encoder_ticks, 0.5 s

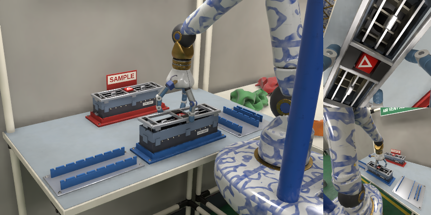R joints -17 9 -1 124 3 46 15, 400 108 111, 2 4 -100, 100 0 2, 99, tips 0 -68 146, 46 28 146, -44 27 147. Torso joints 526. Base. Camera -449 839 563, 73 -57 -37, -61 -79 2
1850,2145,2035,3457,2079,2572,2215,99,0,-68,146,46,28,146,-44,27,147,526,0,0,2048

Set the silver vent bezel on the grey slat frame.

1832,2159,2036,3463,2045,2554,2256,84,-1,-56,147,41,19,146,-41,19,147,526,0,0,2048
